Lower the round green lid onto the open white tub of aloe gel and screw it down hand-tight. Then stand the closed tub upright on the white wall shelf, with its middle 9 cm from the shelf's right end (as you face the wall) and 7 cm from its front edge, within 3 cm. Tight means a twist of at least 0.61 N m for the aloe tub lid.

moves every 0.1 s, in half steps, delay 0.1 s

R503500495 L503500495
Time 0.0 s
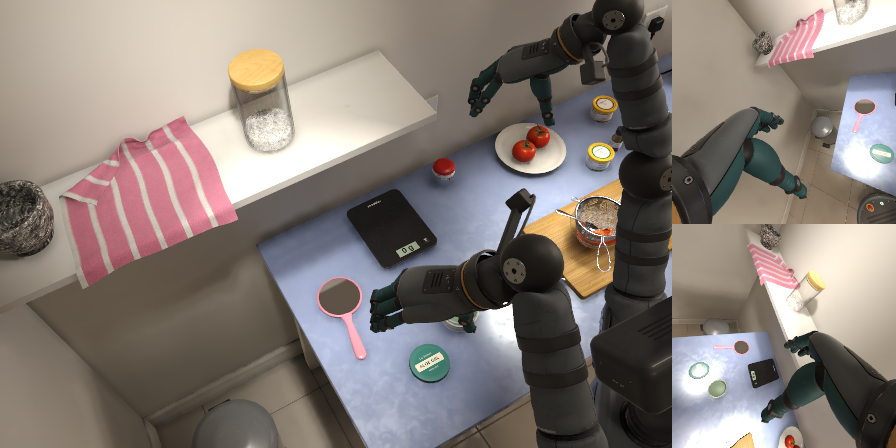C554 R561675428500600500405500530096t515488623i521606624m504606625r487607622l472604602e609681398 L519683343500600500595500470096t515512623i521394624m504394625r487393622l472396602e557677285

R502512493500496500500 L502514499500504500500
R503534489500488500500 L503534505502512499500
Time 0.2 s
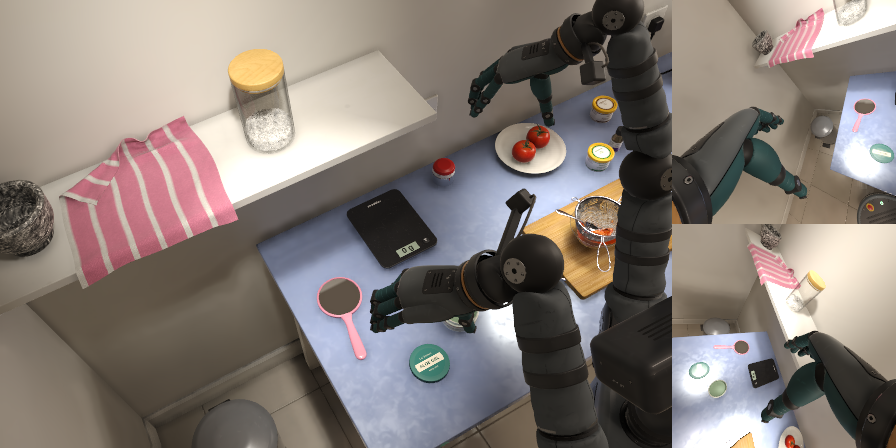C554 R561677427501600500404501529096t515488623i521606624m504606625r487607622l472604602e611682399 L519685343500600500595500469096t515512623i521394624m504394625r487393622l472396602e556677284

R502552485500482500500 L507552511502518499500
R503570481501478502500 L508570516502522499500
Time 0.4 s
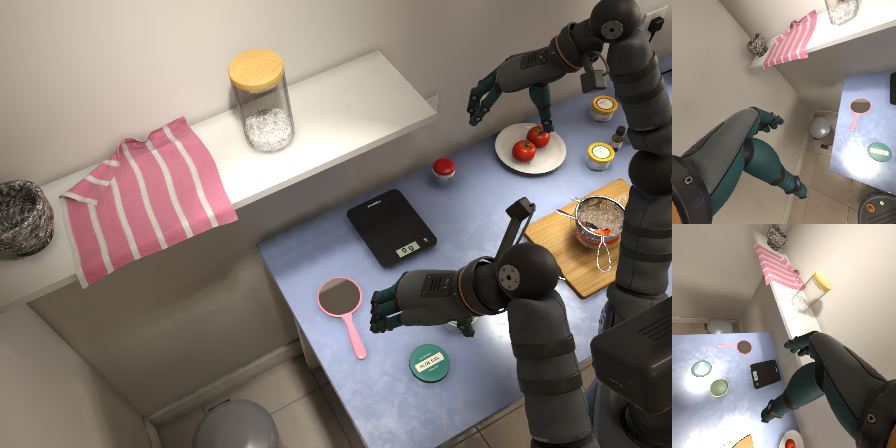C554 R561682426501600500403501523096t515488623i521606624m504606625r487607622l472604602e618686404 L520690345500600500593500463096t515512623i521394624m504394625r487393622l472396602e553678279

R504586476501472502500 L509586518501528498500e462518456
R503600472500466500500 L510600522503532497500e458524459
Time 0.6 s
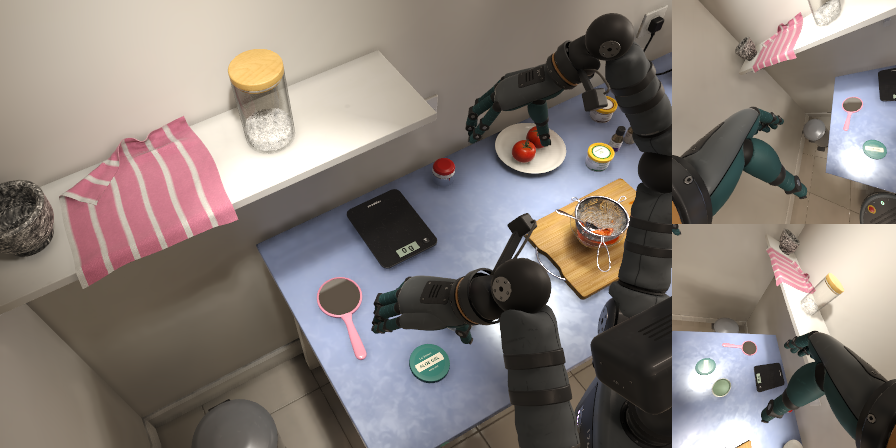C554 R562692424500600500401500512096t515488623i521606624m504606625r487607622l472604602e624694411 L521700348501600501588500453096t515512623i521394624m504394625r487393622l472396602e549679274

R502610468500464500500 L511610524503534497500e454530467
R502614468500464500500 L511614526505536497500e450536474
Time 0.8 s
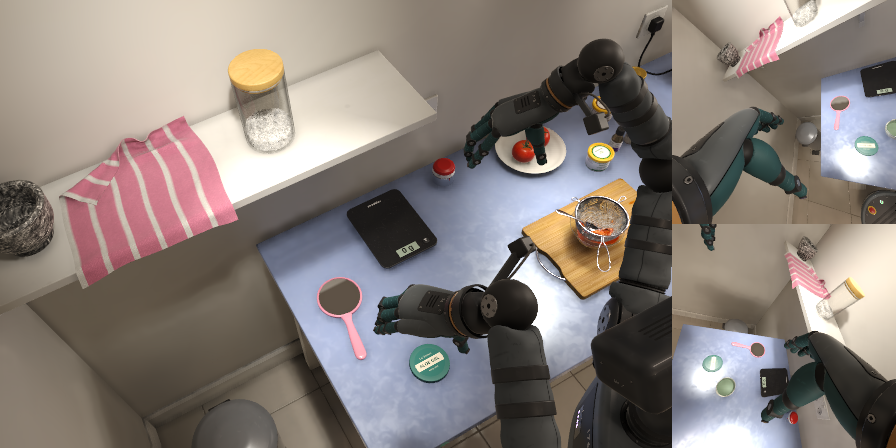C554 R562704421500600500400500499096t515488623i521606624m504606625r487607622l472604602e628705417 L522712351502600502581499442096t515512623i521394624m504394625r487393622l472396602e544683270

R504614468500462500500 L511614526509534496500e449542480
R504616468500462500500 L507612527518526491500e447548481
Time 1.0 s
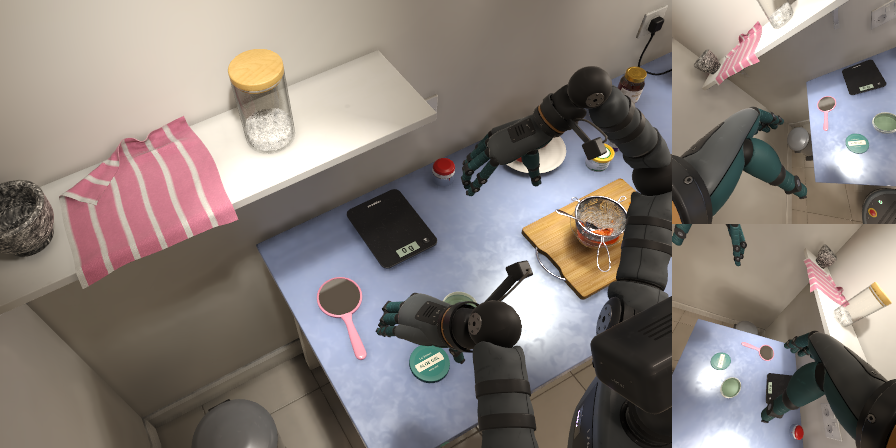C554 R562717418500600500401500485096t515488623i521606624m504606625r487607622l472604602e629716422 L523725354504600504573500432096t515512623i521394624m504394625r487393622l472396602e539687268

R504616470500462500500 L504608530527518487500e447554479
R500614469500462500500 L499592527534508481500e453556477
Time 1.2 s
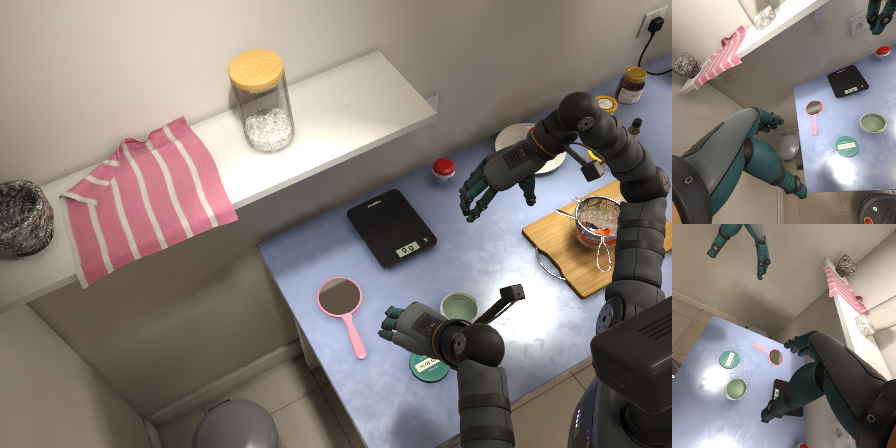C554 R562730415500600500404500471096t515488623i521606624m504606625r487607622l472604602e628730426 L523737358510599513568503427096t515512623i521394624m504394625r487393622l472396602e533693265

R491612467500462500500 L495570522539498477500e462552475
R483610465499464498500 L494552518541488475500
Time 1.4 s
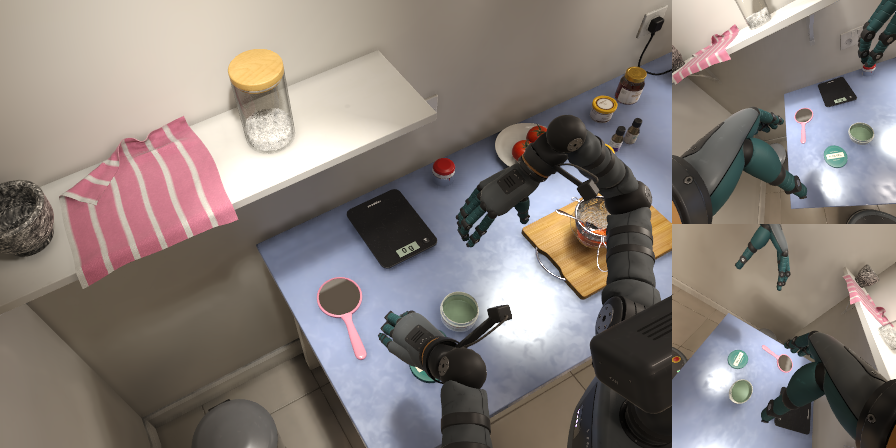C554 R561742412500600500410500457096t515488623i521606624m504606625r487607622l472604602e625742427 L523745362518594527569508428096t515512623i521394624m504394625r487393622l472396602e529699262

R474610465500464500500 L495542514540484473500
R466606466500466500500 L495538514538484473500
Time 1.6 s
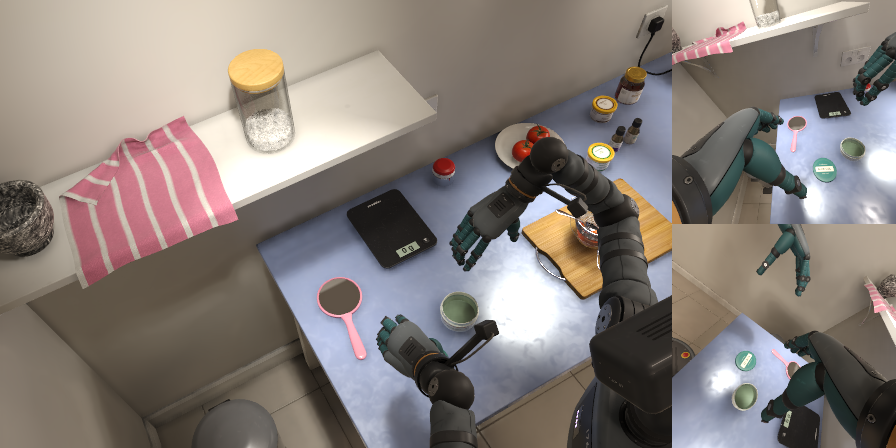C554 R558755408500600500417500445096t515488623i521606624m504606625r487607622l472604602e623751427 L523749364526587543574511433096t515512623i521394624m504394625r487393622l472396602e526703259

R459602463500466500500 L493538514539484475500
R455600464500468500500 L496538516539484475500
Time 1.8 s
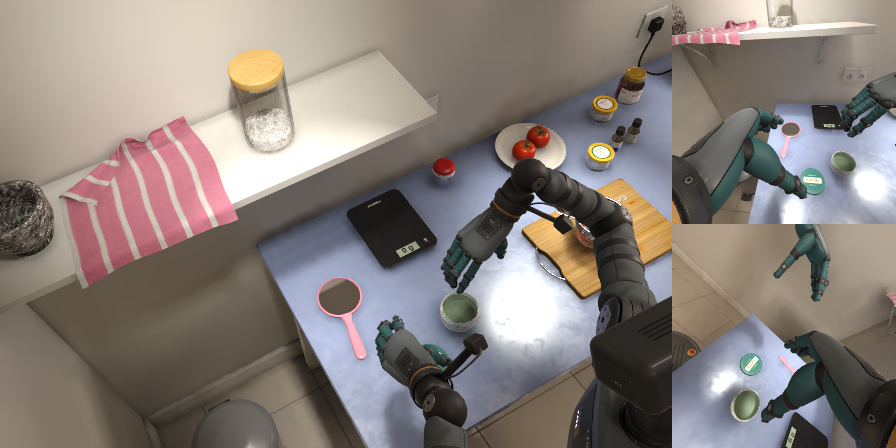C554 R553766404500600500425500434096t515488623i521606624m504606625r487607622l472604602e623755426 L522753366531577556578513439096t515512623i521394624m504394625r487393622l472396602e523710258

R455598464501468502500 L496538516539484475500
R454598467501468502500e462530498 L494538516539484475500
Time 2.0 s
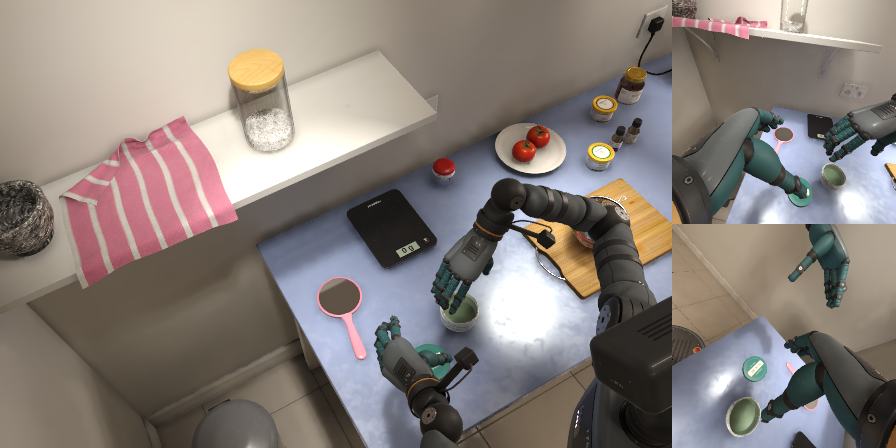C554 R548777401501600500433500425096t515488623i521606624m504606625r487607622l472604602e621755426 L522757369535565568583513446096t515512623i521394624m504394625r487393622l472396602e519723256

R454598467501468502500 L496540516538484473500
R454602467501470502500 L496542516538484473500
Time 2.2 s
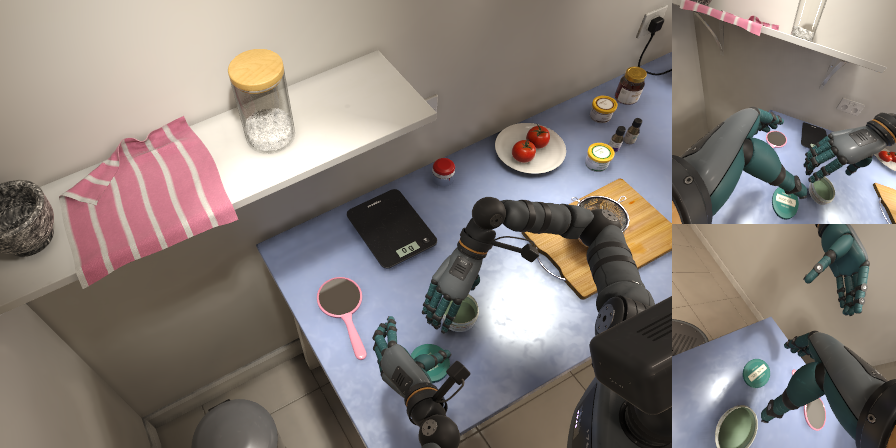C554 R543789397500600500443500418096t515488623i521606624m504606625r487607622l472604602e615762425 L521761371536550578587512452096t515512623i521394624m504394625r487393622l472396602e517739255

R458604468501472502500 L496542516539484475500
R466600472501474502500 L498540515537484476500
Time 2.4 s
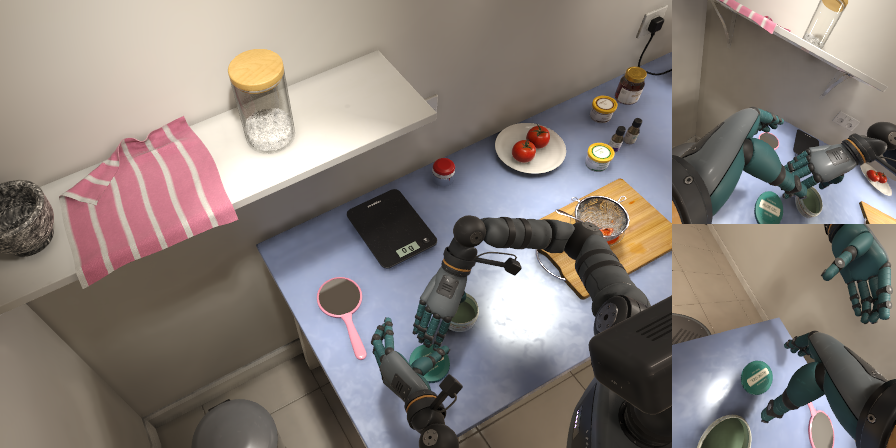C554 R538800394500600500453500412096t515488623i521606624m504606625r487607622l472604602e609769422 L521765374535535587591510459096t515512623i521394624m504394625r487393622l472396602e519755256

R473592478502480501500 L500538515533484477500
R484582486502488499500 L499534513530486480500
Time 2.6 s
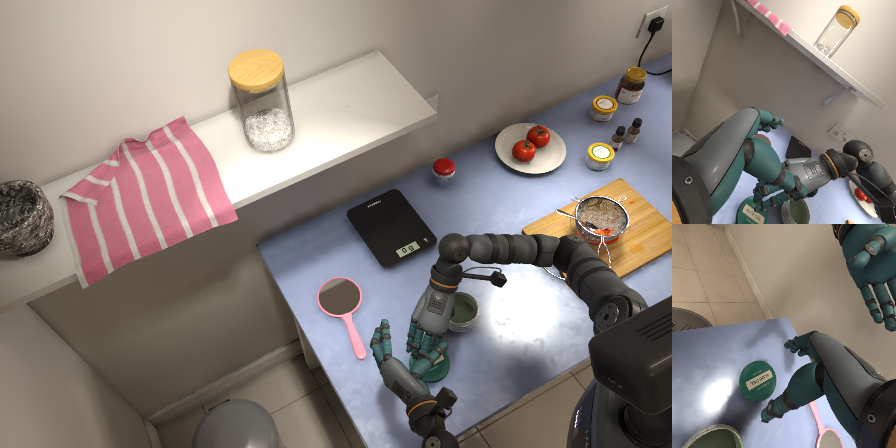C554 R536809392500600500459500409096t515488623i521606624m504606625r487607622l472604602e607772421 L520767375533523591593507464096t515512623i521394624m504394625r487393622l472396602e521763256

R492572492500494500500 L501530512524490483500
R499558496 L503524510519492487500
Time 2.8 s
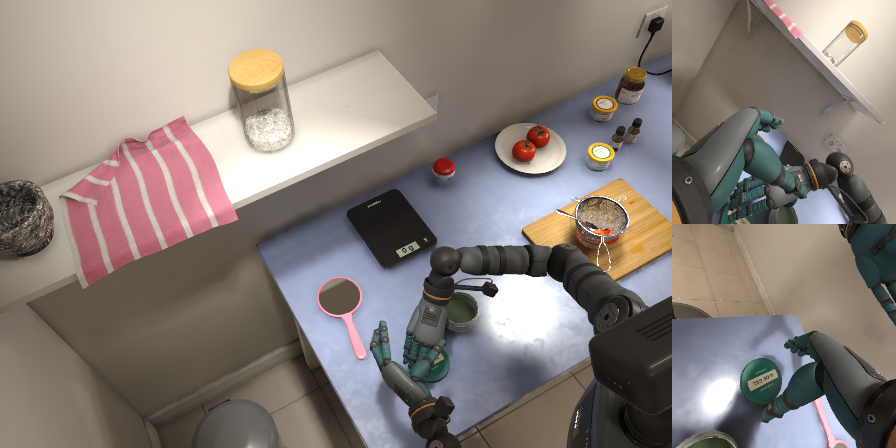C554 R534819391501600500463500407096t515488623i521606624m504606625r487607622l472604602e604777417 L520771378530509595595503470096t515512623i521394624m504394625r487393622l472396602e530780259

R501546498 L502518506516494490500
R501528498 L501510502511496493500
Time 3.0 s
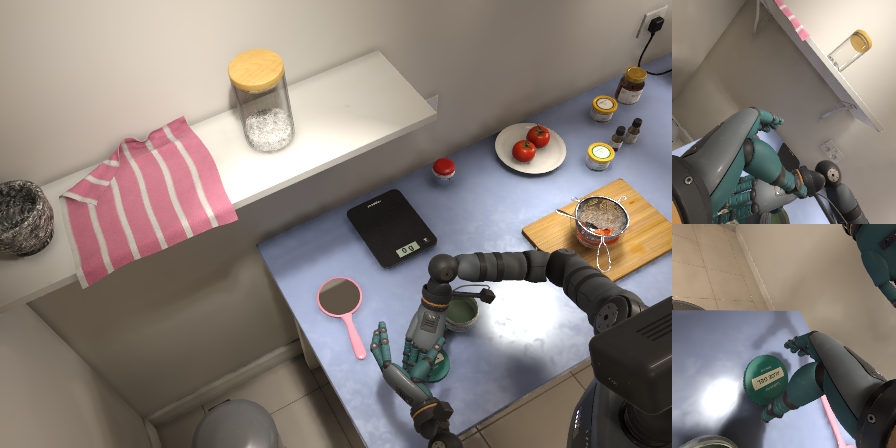C554 R534825391500600500463500407096t515488623i521606624m504606625r487607622l472604602e604779416 L520773379528502596596501472096t515512623i521394624m504394625r487393622l472396602e535786261

hold
hold
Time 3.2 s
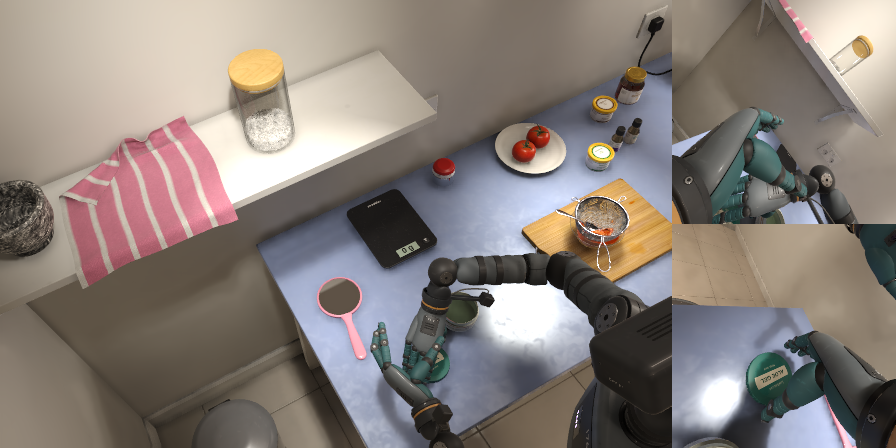C554 R534826391500600500463500407096t515488623i521606624m504606625r487607622l472604602e604780415 L520773379527500596596500473096t515512623i521394624m504394625r487393622l472396602e537787261

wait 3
L503498495
R503496497
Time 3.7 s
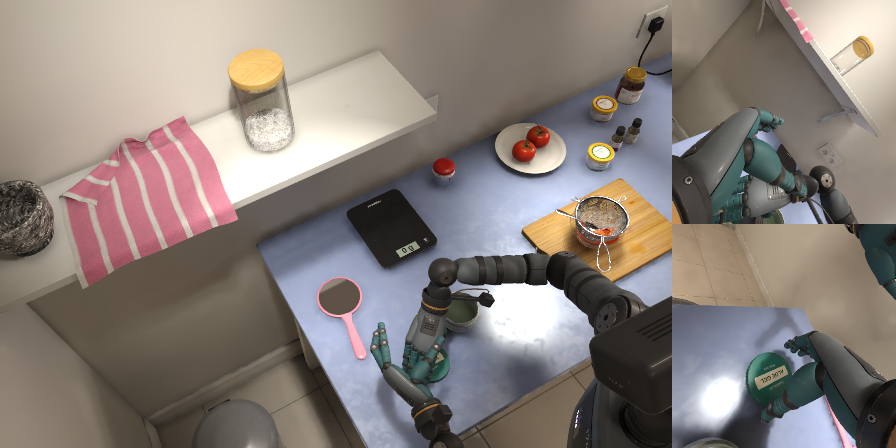C554 R534826391500600500463500407096t515488623i521606624m504606625r487607622l472604602e604780415 L520773379527500596596500473096t515512623i521394624m504394625r487393622l472396602e537787261

hold
R501498498
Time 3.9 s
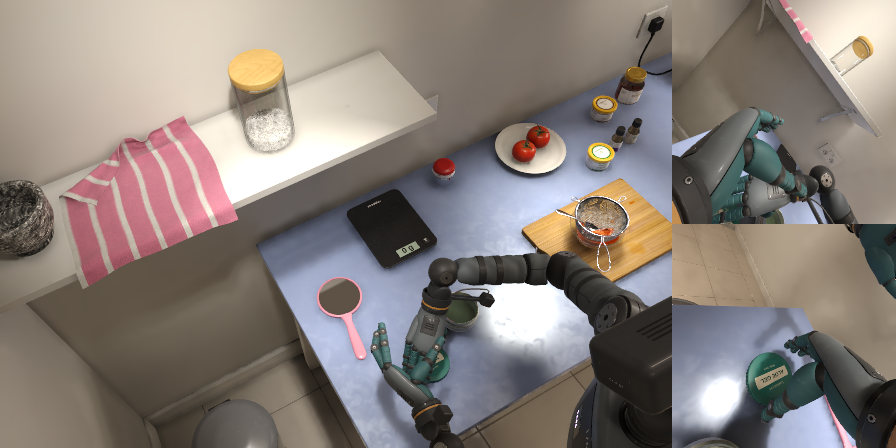C554 R534826390500600500463500407096t515488623i521606624m504606625r487607622l472604602e605779415 L520773379527500596596500473096t515512623i521394624m504394625r487393622l472396602e537787261

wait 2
R501502498
R503506497
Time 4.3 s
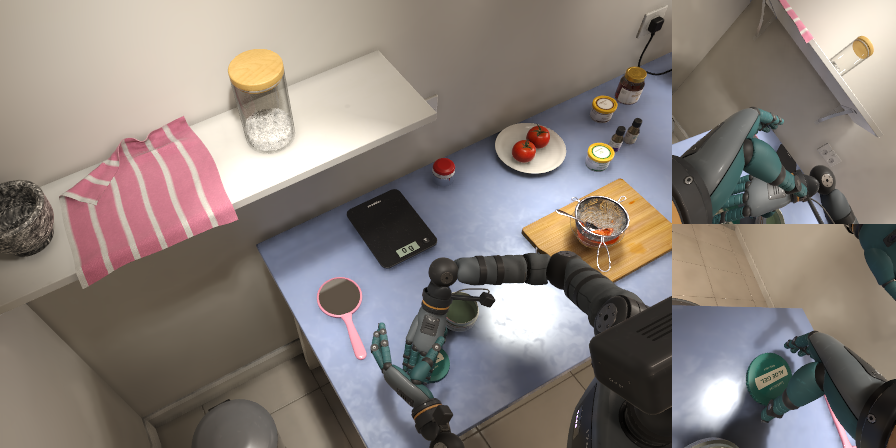C554 R534826390500600500463500407096t515488623i521606624m504606625r487607622l472604602e604780415 L520773379527500596596500473096t515512623i521394624m504394625r487393622l472396602e537787261

R505510497
R505510497
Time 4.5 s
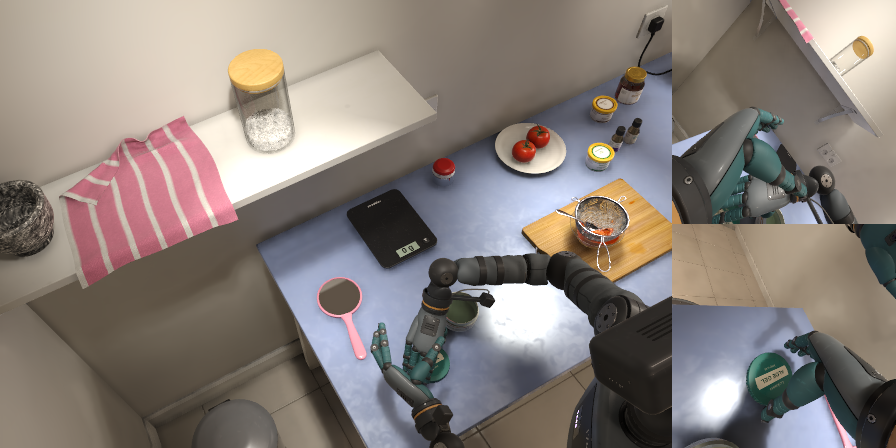C554 R534827390500600500463500407096t515488623i521606624m504606625r487607622l472604602e605780415 L520773379527500596596500473096t515512623i521394624m504394625r487393622l472396602e537787261

R503510497
R501510498
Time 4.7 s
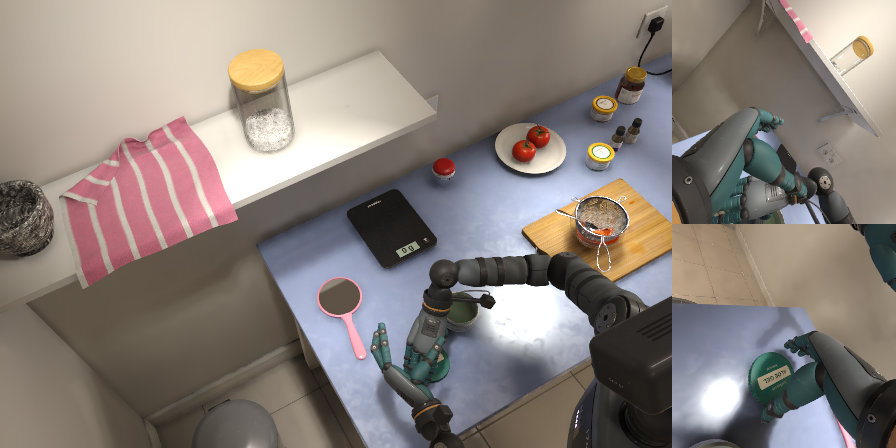C554 R535828390500600500463500407096t515488623i521606624m504606625r487607622l472604602e605780415 L520773379527500596596500473096t515512623i521394624m504394625r487393622l472396602e537787261

R501510498
R501510498
